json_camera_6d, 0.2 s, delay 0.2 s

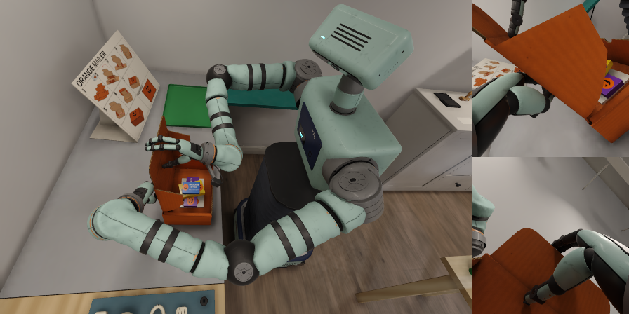R -205 0 563, -97 26 5, -19 -56 -80, 75, tips 13 -5 105, 18 83 105, 3 83 105. L -247 130 646, -3 47 88, -4 88 -47, 0, tips 27 -66 79, 24 -92 102, 5 -33 53. Base. Camera 1486, 14 -61 -78
{"right": {"position": [-0.205, 0.000, 0.563], "rotation": [0.181, 0.785, -0.593, -0.189, -0.564, -0.804], "gripper": 0.075, "thumb": [0.013, -0.005, 0.105], "index": [0.018, 0.083, 0.105], "middle": [0.003, 0.083, 0.105]}, "left": {"position": [-0.247, 0.130, 0.646], "rotation": [0.999, 0.050, 0.013, -0.038, 0.880, -0.473], "gripper": 0.000, "thumb": [0.027, -0.066, 0.079], "index": [0.024, -0.092, 0.102], "middle": [0.005, -0.033, 0.053]}, "base": [0.000, 0.000, 0.000]}

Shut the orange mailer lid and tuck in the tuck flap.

{"right": {"position": [-0.174, 0.013, 0.580], "rotation": [0.180, 0.785, -0.593, -0.074, -0.590, -0.804], "gripper": 0.065, "thumb": [0.013, -0.005, 0.105], "index": [0.018, 0.083, 0.105], "middle": [0.003, 0.083, 0.105]}, "left": {"position": [-0.242, 0.130, 0.646], "rotation": [0.998, 0.057, 0.022, -0.040, 0.881, -0.471], "gripper": 0.000, "thumb": [0.028, -0.065, 0.080], "index": [0.024, -0.093, 0.102], "middle": [0.005, -0.033, 0.053]}, "base": [0.000, 0.000, 0.000]}
